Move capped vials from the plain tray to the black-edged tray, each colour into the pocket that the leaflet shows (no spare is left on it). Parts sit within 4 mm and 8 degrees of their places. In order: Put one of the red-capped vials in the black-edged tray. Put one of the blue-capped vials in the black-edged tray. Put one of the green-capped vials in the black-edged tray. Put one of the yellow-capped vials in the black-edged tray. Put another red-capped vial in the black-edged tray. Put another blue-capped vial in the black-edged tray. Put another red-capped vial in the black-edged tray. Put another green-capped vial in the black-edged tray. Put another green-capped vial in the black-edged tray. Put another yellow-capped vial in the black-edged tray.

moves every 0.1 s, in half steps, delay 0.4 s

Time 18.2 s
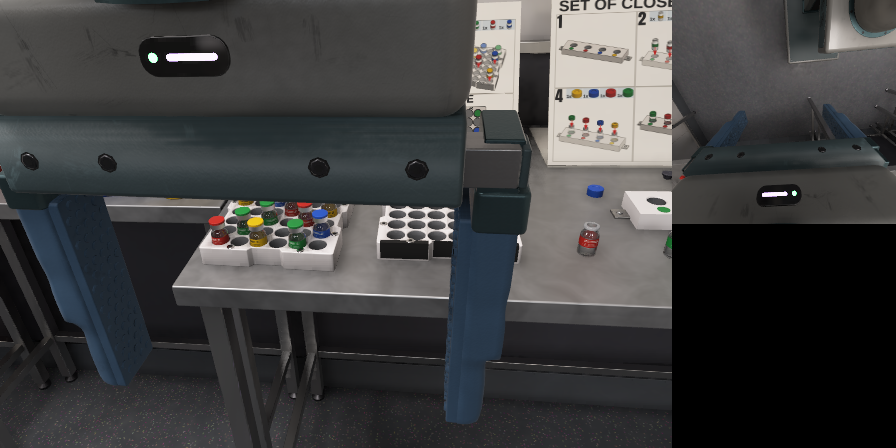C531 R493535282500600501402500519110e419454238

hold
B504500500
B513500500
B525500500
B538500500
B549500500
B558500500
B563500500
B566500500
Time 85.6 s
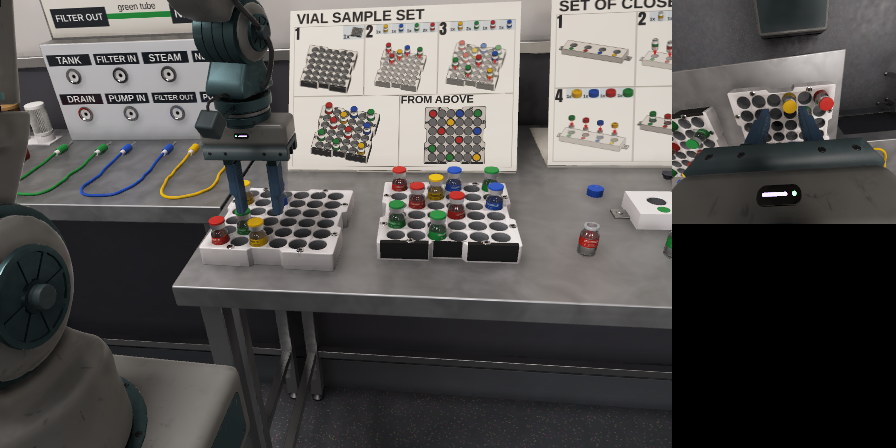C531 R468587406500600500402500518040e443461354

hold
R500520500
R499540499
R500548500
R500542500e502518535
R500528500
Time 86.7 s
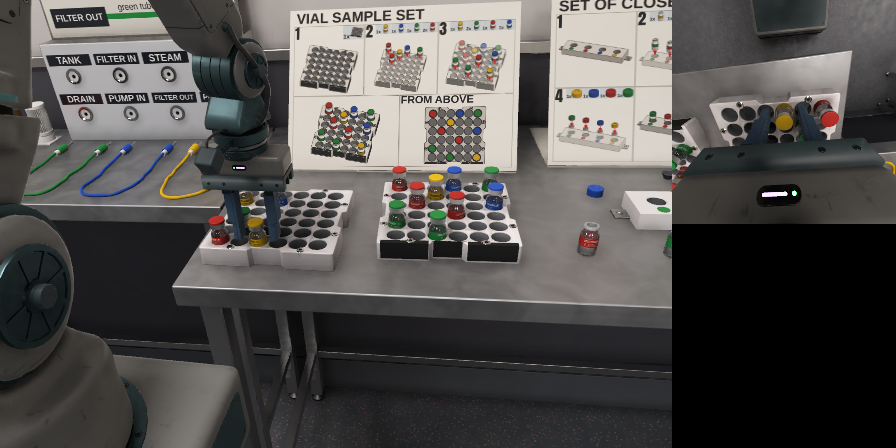C531 R466597405500600500402500518040e444465362

hold
R500484500
R500466500
R500446500
R504436499
R520440500
R541454498
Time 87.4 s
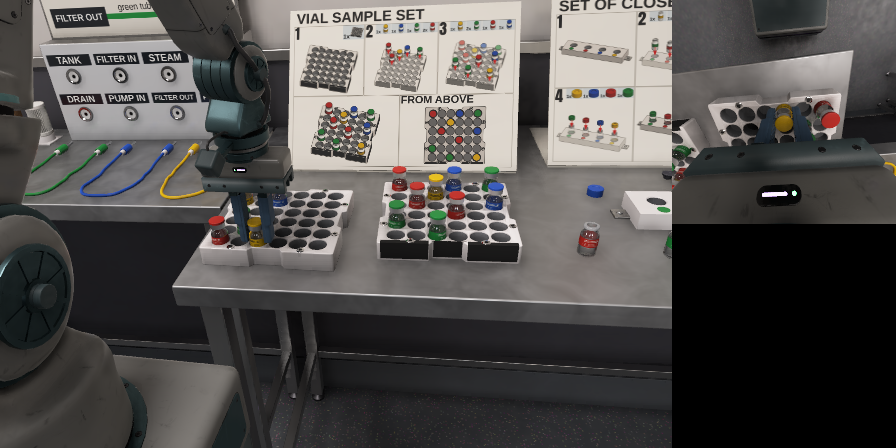C531 R466597406500600500402500518023e444465362

R569472495
R592484495500498500500
R606494494
R609498494
R612500494
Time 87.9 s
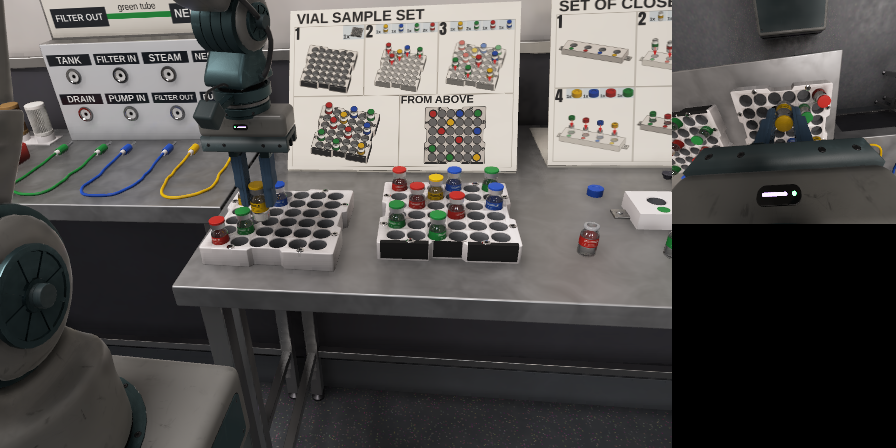C531 R470582405500600501402500518023e442460351

R613500493500498500500
R613502493
R612500494
R610500493
R610500493500498497500
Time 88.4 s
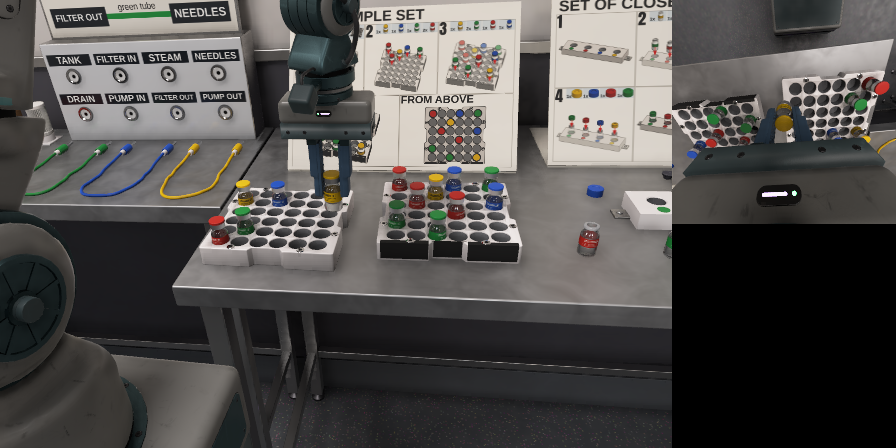C531 R497580404500600500402499517023e453463355

R613500493
R609502494
R595508495
R575512495501498499500
R549512498
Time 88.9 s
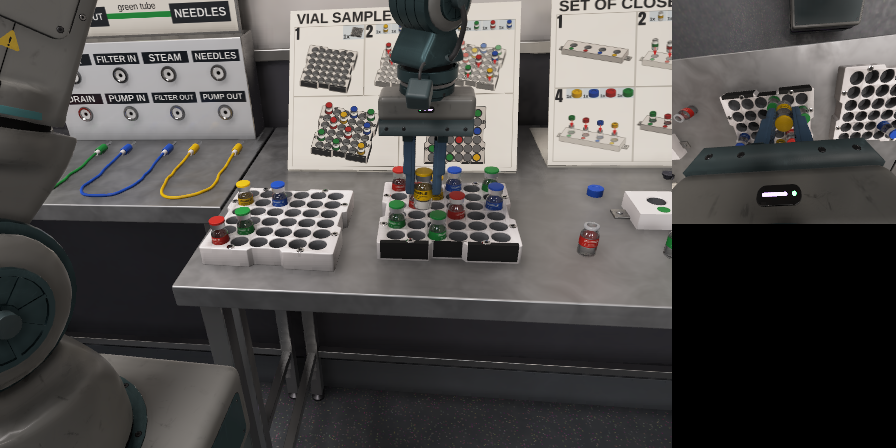C531 R527580401500600500401500516023e468471360

R527508498
R511504500
hold
hold
hold
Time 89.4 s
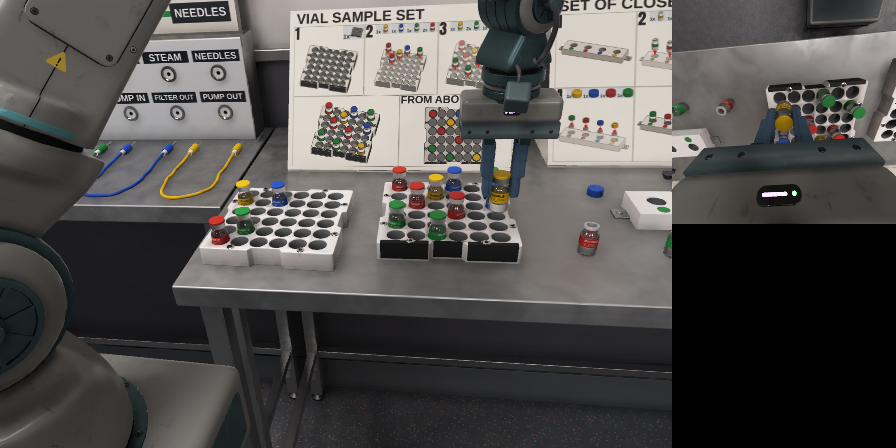C531 R549582400500600501401500515023e482480363

hold
R499522501
R499544501499502501500
R499558501
R499554501500500500500
R499542499e509518514
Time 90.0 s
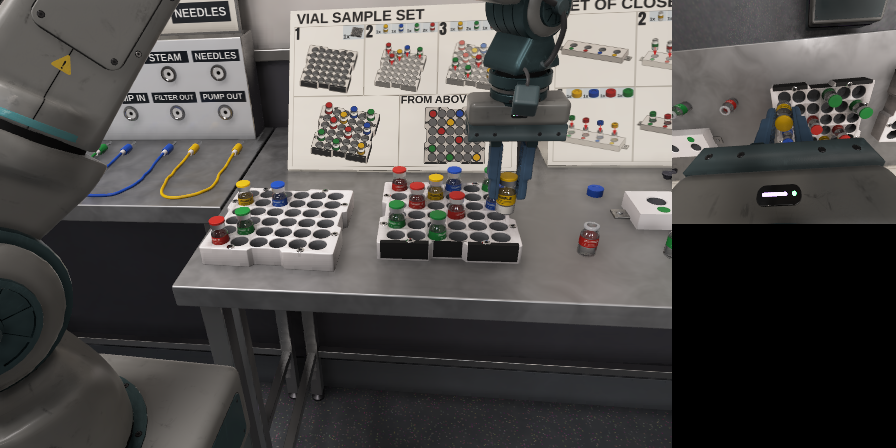C531 R550583400501600501401501515023e483481363

R499530499e504514513
R500520500
R500508500500500500518
hold
hold
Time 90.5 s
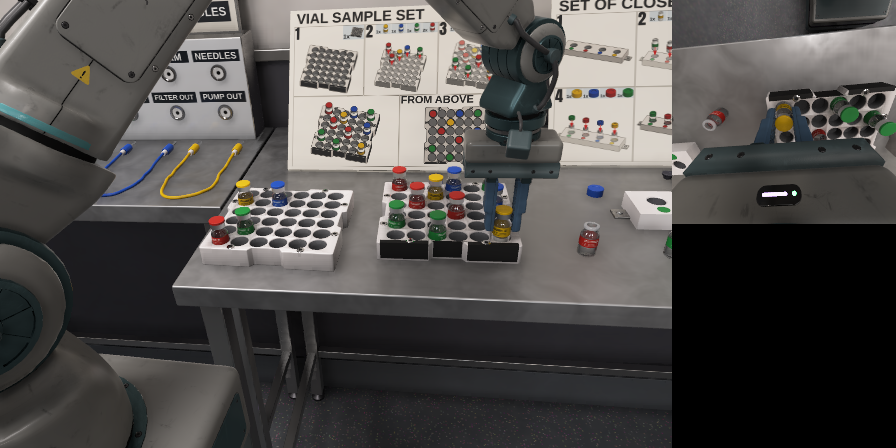C531 R550596400500600500401500515023e486486367

hold
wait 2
R500484500
R500466500
R500446500
R500430500
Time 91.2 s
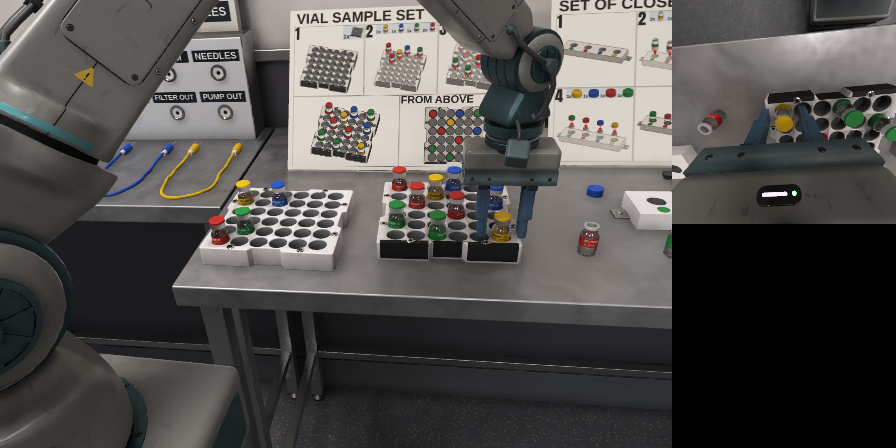C531 R550598400500600500401500515041e487487368

R493412496
R483398492500500500540
R469396486500500500540
R457402484500500500540
R445408479499500501530
